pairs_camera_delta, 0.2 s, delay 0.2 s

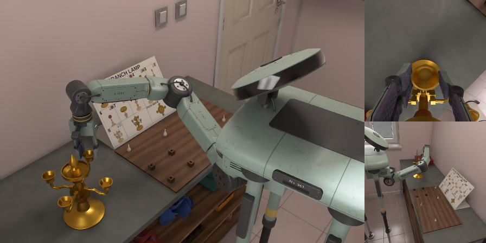R -340 111 1318, -2 83 56, 99 9 -11, 43. Base. Camera 1903, 2 -81 -59

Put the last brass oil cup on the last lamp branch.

position x=-4 y=+8 z=+0 rotation rx=-1.3 ry=-0.3 rz=+0.3 grip=-6 | base forward=+0 left=+0 turn_left=+0.0
